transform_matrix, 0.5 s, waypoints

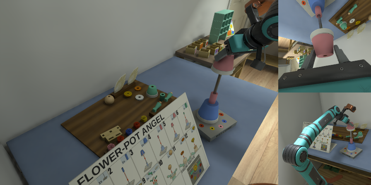R 528 -31 320, 59 -34 -74, 50 87 0, 58. Base. Camera 309 607 586, 59 -56 -58, -68 -73 1
matrix: -0.640 0.498 0.586 0.528 0.367 0.867 -0.336 -0.031 -0.675 0.000 -0.738 0.320; gripper: 0.058
base: 0.000 0.000 0.000

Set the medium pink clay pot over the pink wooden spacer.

matrix: -0.640 0.497 0.586 0.528 0.367 0.868 -0.335 -0.031 -0.675 0.001 -0.738 0.215; gripper: 0.051
